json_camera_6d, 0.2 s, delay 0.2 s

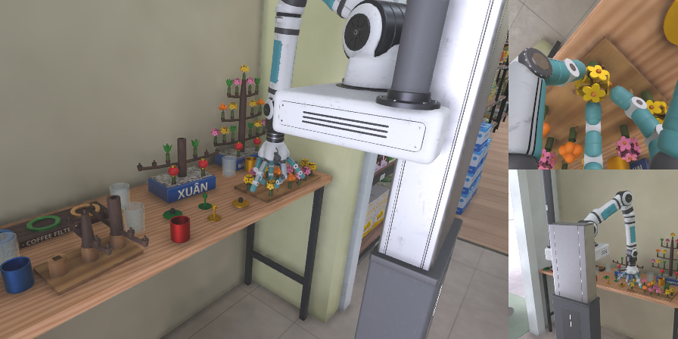R 60 44 1154, -5 94 35, -62 -30 72, 36, tips 0 -25 145, 112 -36 130, 16 21 146, -16 22 146, -111 -36 131. Base. Camera 500, 5 -94 -34
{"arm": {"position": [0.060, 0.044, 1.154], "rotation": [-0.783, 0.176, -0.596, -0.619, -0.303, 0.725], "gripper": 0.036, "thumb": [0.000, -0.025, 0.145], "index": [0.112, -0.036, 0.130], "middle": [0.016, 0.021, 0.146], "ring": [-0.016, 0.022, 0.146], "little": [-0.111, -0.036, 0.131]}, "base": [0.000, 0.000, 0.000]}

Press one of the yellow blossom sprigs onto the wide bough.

{"arm": {"position": [0.060, 0.046, 1.155], "rotation": [-0.783, 0.176, -0.596, -0.619, -0.303, 0.725], "gripper": 0.028, "thumb": [0.000, -0.020, 0.147], "index": [0.113, -0.036, 0.129], "middle": [0.013, 0.019, 0.146], "ring": [-0.013, 0.017, 0.147], "little": [-0.113, -0.037, 0.129]}, "base": [0.000, 0.000, 0.000]}
